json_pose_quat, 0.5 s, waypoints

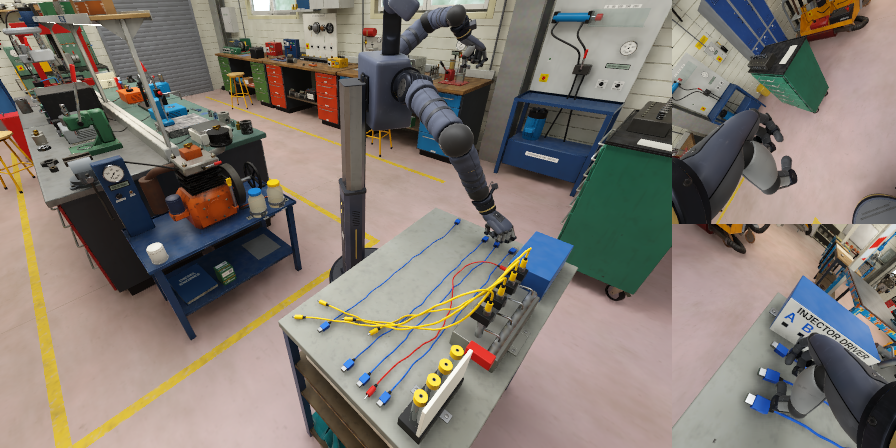R 333 -537 33, 9 5 -99, 53 -85 1, 16, tips 17 25 106, 17 69 107, 6 43 75, -10 40 66, -22 39 60. L 411 -22 546, 0 0 -100, -100 0 0, 13, tips 17 -27 106, 17 -67 107, 6 -43 74, -10 -40 66, -21 -39 60. Base. Camera -421 -1331 807, 13 80 -59, 98 -19 -4
{"right": {"position": [0.333, -0.537, 0.033], "rotation": [0.012, -0.959, -0.277, -0.050], "gripper": 0.016, "thumb": [0.017, 0.025, 0.106], "index": [0.017, 0.069, 0.107], "middle": [0.006, 0.043, 0.075], "ring": [-0.010, 0.040, 0.066], "little": [-0.022, 0.039, 0.060]}, "left": {"position": [0.411, -0.022, 0.546], "rotation": [0.000, 0.708, -0.706, 0.000], "gripper": 0.013, "thumb": [0.017, -0.027, 0.106], "index": [0.017, -0.067, 0.107], "middle": [0.006, -0.043, 0.074], "ring": [-0.010, -0.040, 0.066], "little": [-0.021, -0.039, 0.060]}, "base": [0.000, 0.000, 0.000]}

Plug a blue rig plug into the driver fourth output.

{"right": {"position": [0.324, -0.549, 0.005], "rotation": [0.013, -0.937, -0.344, -0.054], "gripper": 0.006, "thumb": [0.018, 0.027, 0.106], "index": [0.018, 0.067, 0.108], "little": [-0.021, 0.039, 0.059]}, "left": {"middle": [0.006, -0.043, 0.075]}}
